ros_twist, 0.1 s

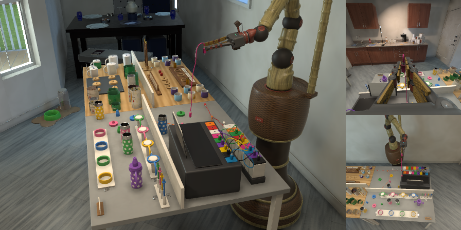R 660 -28 608, 86 -47 -18, -47 -88 3, 11. Base. Camera 1840 1162 1102, -55 -69 -47, -78 63 -1

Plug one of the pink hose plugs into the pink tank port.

twist: {linear: {x: 0.103, y: 0.081, z: -0.027}, angular: {x: 0.05, y: 0.04, z: 0.16}}
gripper: {position: 0.000}
cmd_vel: {linear: {x: 0.000, y: 0.000}, angular: {z: 0.00}}
